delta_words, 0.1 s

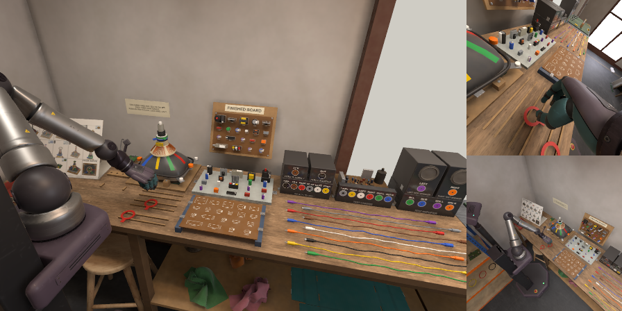R -337 614 861, 1 98 20, 100 0 -4, 9, tips 15 30 123, 16 64 124, 6 44 74, -10 40 66, -21 39 59. Base. Camera 708, 1 46 89, 100 -3 0

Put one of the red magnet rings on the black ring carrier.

R left 9 down 28 near 35 cw 9 open 4t500498501i499503501m500500501r500500500l500500501 B500500500
